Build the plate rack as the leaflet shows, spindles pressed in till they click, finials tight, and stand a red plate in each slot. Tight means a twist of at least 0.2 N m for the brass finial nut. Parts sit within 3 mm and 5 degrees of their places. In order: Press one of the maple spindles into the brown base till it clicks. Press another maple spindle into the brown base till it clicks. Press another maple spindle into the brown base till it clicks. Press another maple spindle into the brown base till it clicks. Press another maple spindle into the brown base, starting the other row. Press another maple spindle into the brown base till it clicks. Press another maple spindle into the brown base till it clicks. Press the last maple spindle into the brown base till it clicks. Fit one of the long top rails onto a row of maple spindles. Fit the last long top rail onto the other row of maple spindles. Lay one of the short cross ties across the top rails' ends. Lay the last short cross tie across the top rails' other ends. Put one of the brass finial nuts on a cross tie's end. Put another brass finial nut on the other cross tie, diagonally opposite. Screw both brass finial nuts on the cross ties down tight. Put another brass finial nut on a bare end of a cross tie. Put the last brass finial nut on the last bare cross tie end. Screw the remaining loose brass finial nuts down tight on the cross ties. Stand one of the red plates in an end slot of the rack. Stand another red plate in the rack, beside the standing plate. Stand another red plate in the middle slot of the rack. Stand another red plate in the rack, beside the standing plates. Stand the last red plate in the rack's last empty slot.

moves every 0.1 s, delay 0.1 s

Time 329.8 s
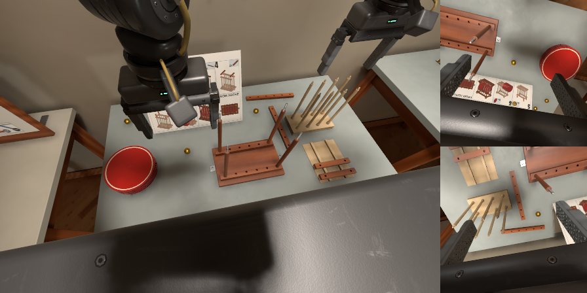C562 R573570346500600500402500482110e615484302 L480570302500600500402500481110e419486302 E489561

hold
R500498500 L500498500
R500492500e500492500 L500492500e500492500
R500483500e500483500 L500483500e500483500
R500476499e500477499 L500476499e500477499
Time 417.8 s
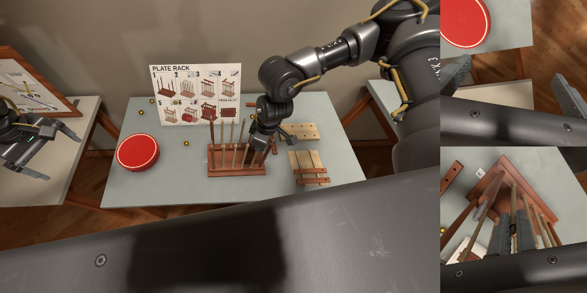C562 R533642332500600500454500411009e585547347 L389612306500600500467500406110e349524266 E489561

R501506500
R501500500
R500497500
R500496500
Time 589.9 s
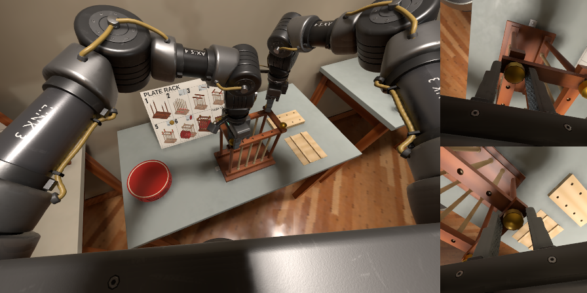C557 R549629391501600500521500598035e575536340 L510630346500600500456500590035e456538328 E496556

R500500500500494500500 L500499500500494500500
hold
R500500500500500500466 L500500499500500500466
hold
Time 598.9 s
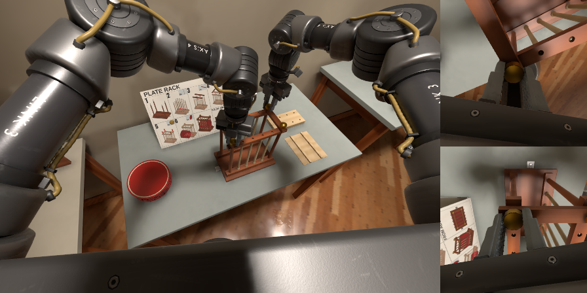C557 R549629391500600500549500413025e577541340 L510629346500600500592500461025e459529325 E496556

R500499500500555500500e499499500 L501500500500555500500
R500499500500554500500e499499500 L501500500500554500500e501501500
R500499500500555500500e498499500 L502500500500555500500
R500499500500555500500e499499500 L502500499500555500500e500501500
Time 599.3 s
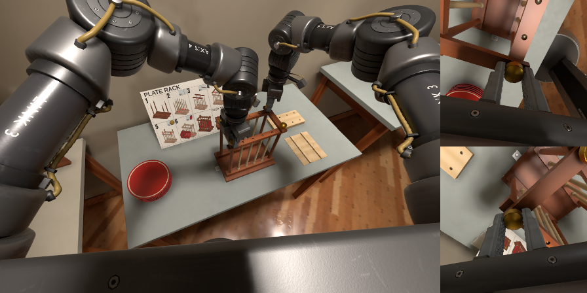C557 R549630391500600500473500404025e577542340 L510630346500600500538500408025e459529325 E496556

R500499500500555500500e499499500 L502500499500556500500e498503501
R500499500500555500500e499500500 L502500499500554500500e498503501
R500499500500556500500e499501500 L502500499500555500500e500500500
R500499500500553500500e499500500 L502500499500553500500
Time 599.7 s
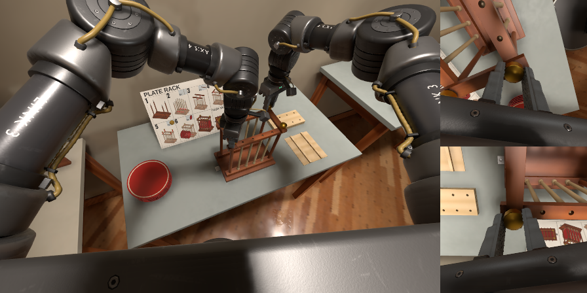C557 R549630391500600500413500450025e577542340 L510630346500600500463500407025e459530325 E496556

R500499499500542500500 L502500499500543500500
R500499499500531500500 L502499498500531500500
R500499499500518500500 L501499498500517500500
hold
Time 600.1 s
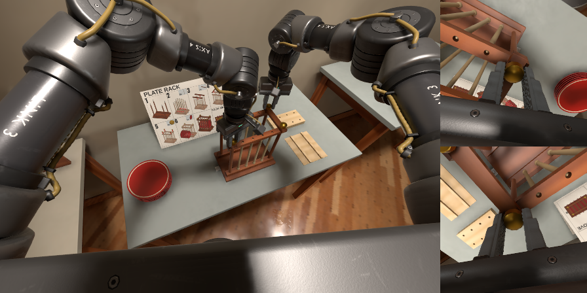C557 R549629391500600500400500508025e577542340 L510629346500600501416500445025e461527324 E496556

L501499498499502500500
hold
hold
hold
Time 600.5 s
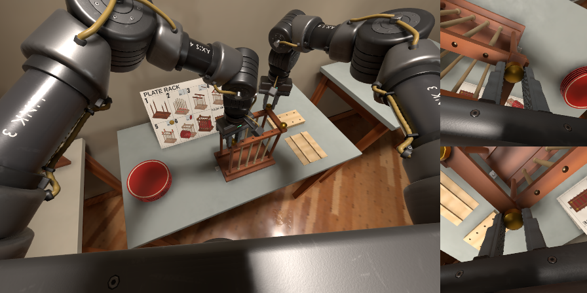C557 R549629391500600500401500514025e577543340 L510629346500600500413500450025e461527324 E496556

L501499498500512500500
L501499498500522500500
L501499498500518500500
hold
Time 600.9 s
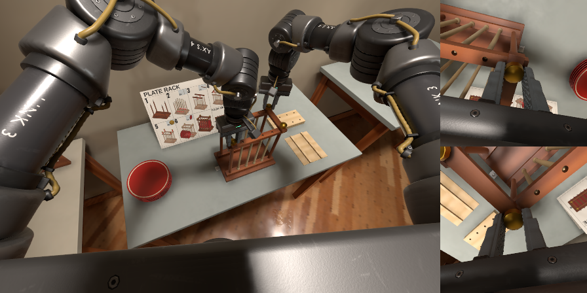C557 R549629391500600500401500514025e577543340 L510629346500600500406500466025e461526324 E496556

hold
hold
R500499499500501500516 L501499498500501500516
hold
hold
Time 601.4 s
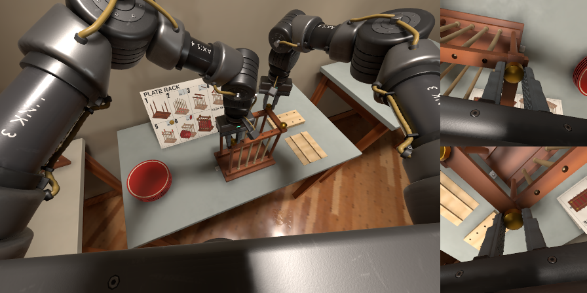C557 R549629391500600500401500514027e577543340 L510629346500600501405500469025e462525323 E496556

R500499500500500500500
R500500500
hold
R500494500 L499495501
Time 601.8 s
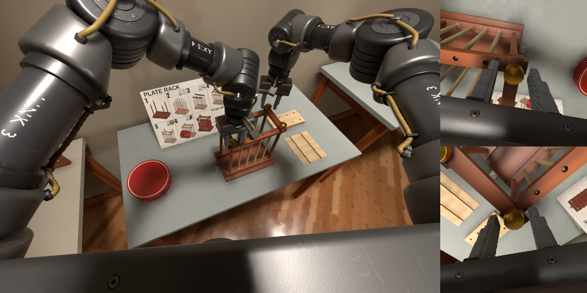C557 R548629391500600500401500515041e577543340 L510629346500600500405500469041e462525324 E496556

R500484500e499485499 L500484500
R500471499500492500500e500471497 L494475499500499500500
R499460497500478500500e500463495 L482473497500496500500
R497458496500466500500 L466480496500493500500
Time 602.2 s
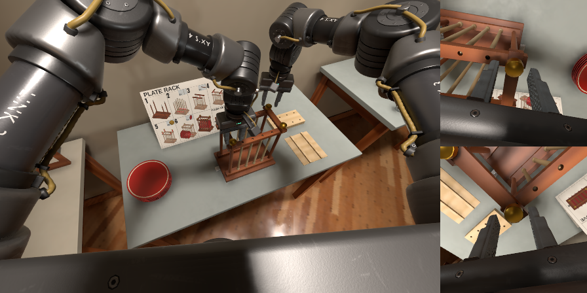C557 R548624391500600500401500511041e577537339 L509624345500600501405500469041e460521322 E496556

R496463496500458500500 L453488496500490499500
R496468496500455500500 L445495497499488499500
R497470497499454500500 L442497497499487500500
R497475497499461500500 L444498496499488501500
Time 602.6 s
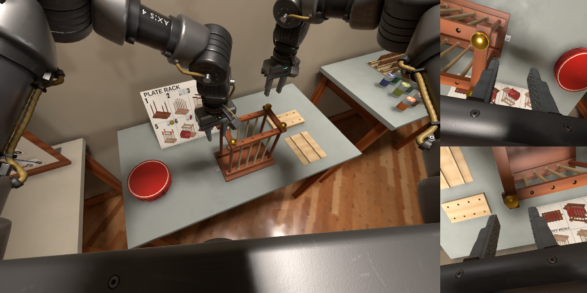C557 R548608390500600500410500457041e577524337 L492618344501600501410501457041e443515325 E496556

R499481497500471500500e495480494 L444497495500488501500
R500488497500482500500 L444497494500488500500
L444497495500488500500
R499499500500498500500 L443497496500488500500
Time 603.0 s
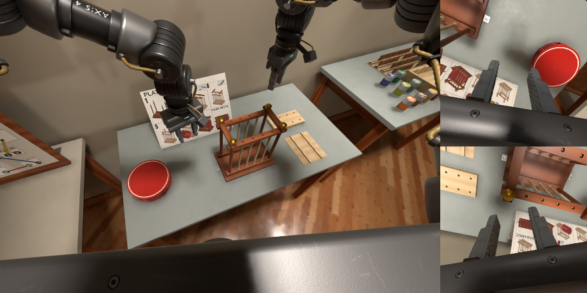C557 R547600388500600500437500423041e575515334 L469617342500600500419500442041e421512323 E496556

L443497496500487500500
L444497495499487500500e447504483
L444497495499488501500e448507481
L444497495500488501500
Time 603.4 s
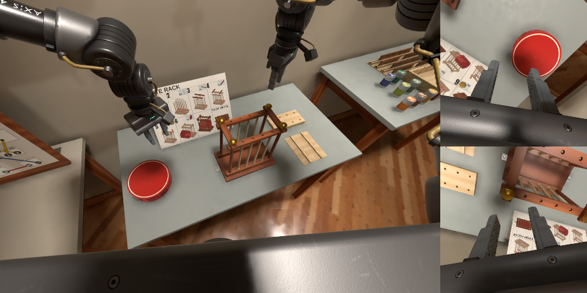C557 R547600388500600500438500421041e575515334 L446616340501600500430501428041e399512317 E496556

L444497495500488500500e451511475
L444497495500488500500e452511472
L444498495500488500500
L443497496500487501500
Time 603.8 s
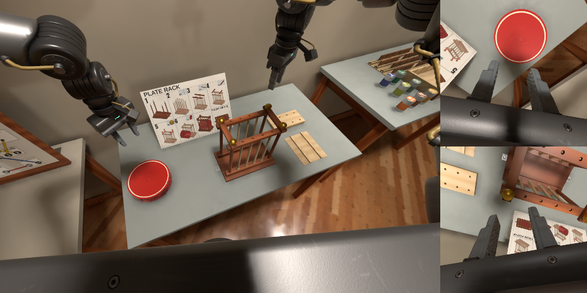C557 R547599388500600500438500422041e575515334 L423615339501600500443501418041e379516307 E496556

L445497496500488501500e465509470
L453498496500490501500e470513474
L465498497500492500500
L479499498500495500500
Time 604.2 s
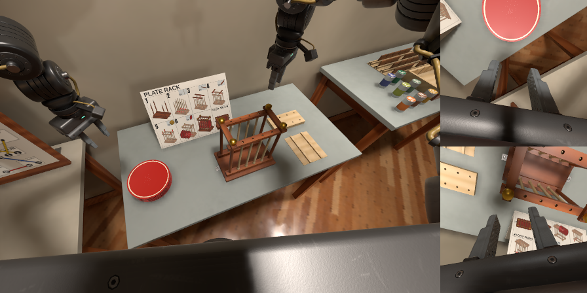C557 R547600388500600500438500422041e575515334 L401614337500600500458501409041e364520294 E496556

L491499499
hold
hold
hold
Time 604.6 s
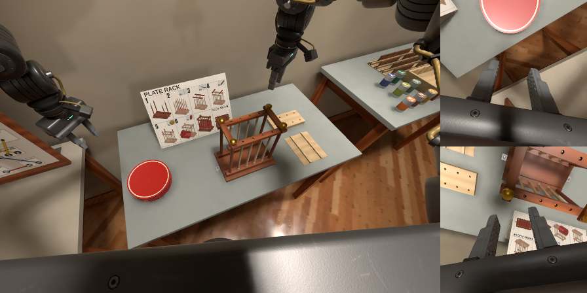C557 R547600388500600500438500422041e575515334 L395613336501600500462501408041e361521291 E496556

R492503494501496499473 L500500500
R482506487501490499500
R471511479501484499500
R464514474502479499500
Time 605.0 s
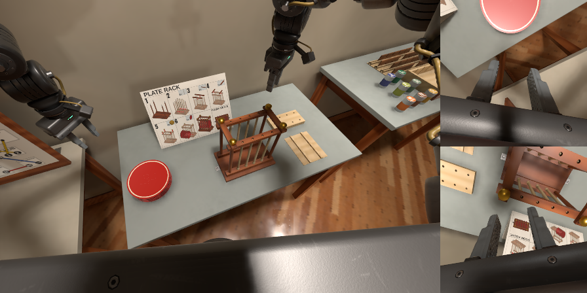C557 R544601386501600501443501418031e575515334 L395613336500600500462500408041e361521291 E496556

R459517471503477499500
R458517470503476499500
R457517471505476499500e482501502
R458517472506476500500e480499501
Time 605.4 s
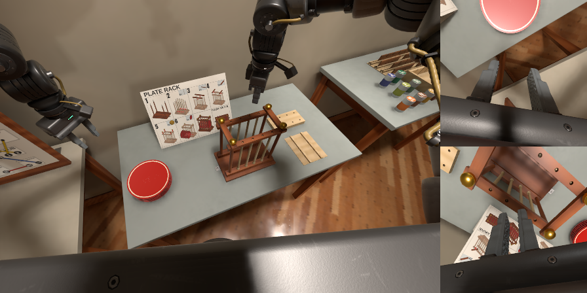C557 R528607375502600505471505404014e571516335 L395613336500600500462500408041e361521291 E496556

R457516471507476500500
R457516471508477500500
R456516471510477501500
R457517472510476503500
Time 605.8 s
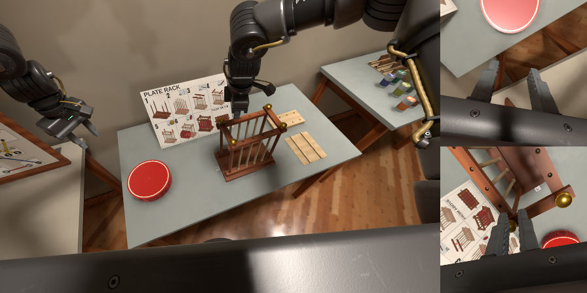C557 R510614363500599515504515401014e562516336 L395613336500600500462500408041e361521291 E496556

R456517472511476504500
R456516472512477505500e471510500
R455516472513476506500e469511499
R454515472513476508500e471515499
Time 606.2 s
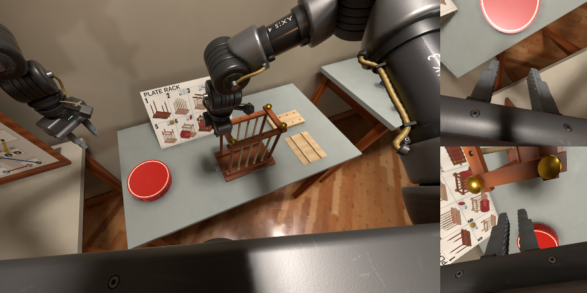C557 R492621352488595529535531412014e551520336 L395613336500600500462500408041e361521291 E496556

R453515471514476510500
R454515470514477511500
R454515470514477513500
R453514470513476515500e495542506
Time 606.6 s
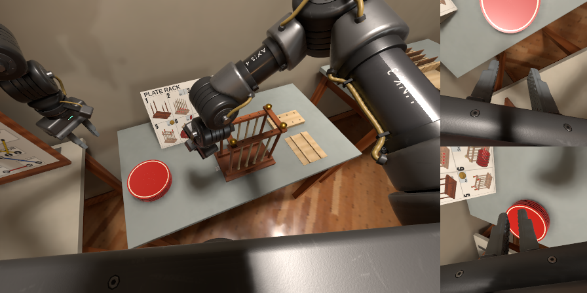C557 R473628340465585538556552436014e540528336 L395614336500600500462501408041e361521291 E496556

R454514470512477517500e504548507
R456512471511478517500
R466509478509483515500e518554505
R477505486507488511500e520547503
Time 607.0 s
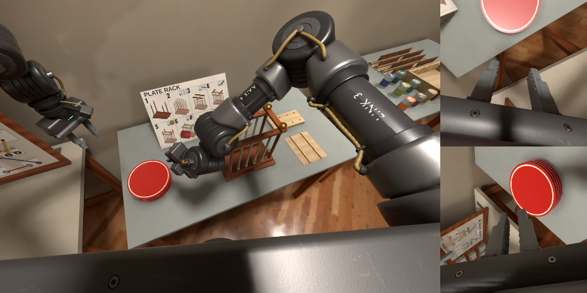C557 R454633327436568536559573465014e539546338 L395614336500600500462501408041e361521291 E496556

R489502493504494507500e515531501
hold
R500500500500499501500
hold
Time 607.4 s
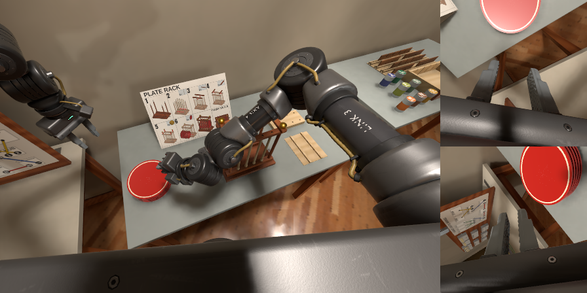C557 R448635323426559532554581477014e544559338 L395614336500600500462500408041e361521291 E496556

hold
Re508511500
Re520529499
Re528544496
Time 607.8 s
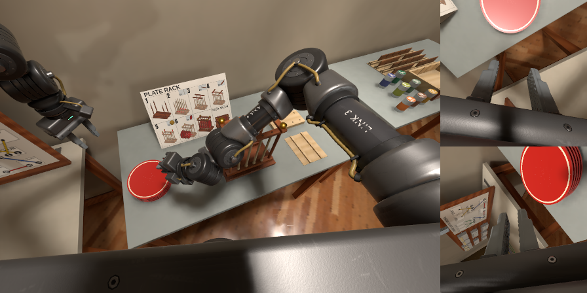C557 R448635323426559532554581477014e545561339 L395614336500600500462501408041e361521291 E496556

Re528550491
Re525551487
Re522552483
Re518552479
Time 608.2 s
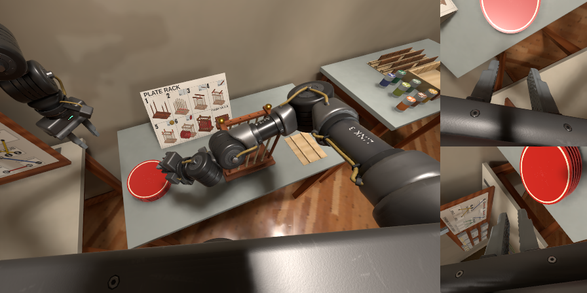C557 R448635323426559532554581477014e556579335 L395614336500600500462501408041e361521291 E496556

Re514551475
Re510549471
R500499500e506547468
Re502546465
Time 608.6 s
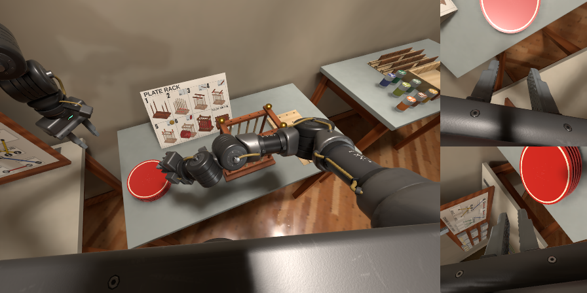C557 R448635323426559531555581477014e562600326 L395613336500600500462501408041e361521291 E496556

Re498543463
Re494541461
Re490537459
Re487535457
